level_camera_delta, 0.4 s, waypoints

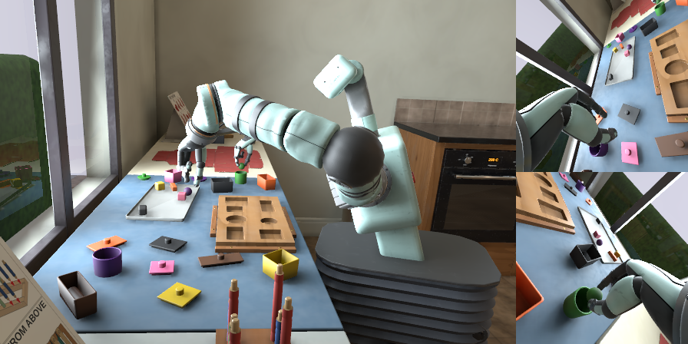R -46 370 1476, -6 100 -4, -82 -7 -56, 10, tips 13 24 104, 13 56 105, 6 37 57. L -135 246 818, 0 100 0, 69 0 -72, 13, tips 13 -22 104, 13 -57 105, 5 -37 62. Base. Camera 1247, 1 26 97, 100 -5 0

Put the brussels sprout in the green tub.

R499519501500500500497t500502500i501497500m500500501 L500500500500500500500t500500500i500501500m500500500 B500500500
